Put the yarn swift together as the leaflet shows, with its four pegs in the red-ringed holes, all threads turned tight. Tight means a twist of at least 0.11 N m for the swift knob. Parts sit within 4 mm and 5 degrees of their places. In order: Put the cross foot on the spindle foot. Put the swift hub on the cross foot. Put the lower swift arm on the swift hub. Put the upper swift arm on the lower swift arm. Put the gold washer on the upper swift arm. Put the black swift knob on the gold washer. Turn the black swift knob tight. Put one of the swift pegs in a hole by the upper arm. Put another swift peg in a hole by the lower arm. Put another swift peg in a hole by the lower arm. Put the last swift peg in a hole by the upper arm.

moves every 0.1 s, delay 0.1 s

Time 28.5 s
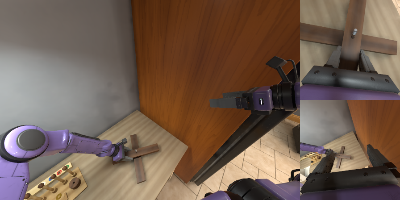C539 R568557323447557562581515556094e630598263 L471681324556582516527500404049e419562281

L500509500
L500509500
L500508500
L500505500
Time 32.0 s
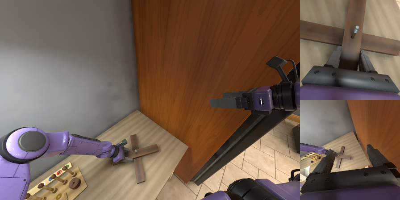C539 R568557323447557562581515556094e630598263 L471683324556581516528500404049e418565280

hold
hold
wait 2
L500494499
L501490499
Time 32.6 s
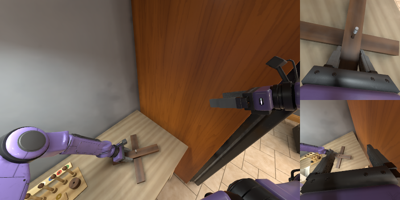C539 R568557323447557562581515556094e630598263 L471682324556581516528500404049e418564281

L502491499
L502496499
hold
L500501500
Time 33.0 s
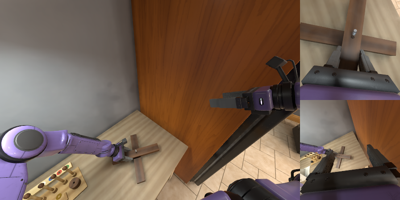C539 R568557323447557562581515556094e630598263 L471680324556581516528500404049e418562280

L499503500
L499505500
L499507500
L500508500
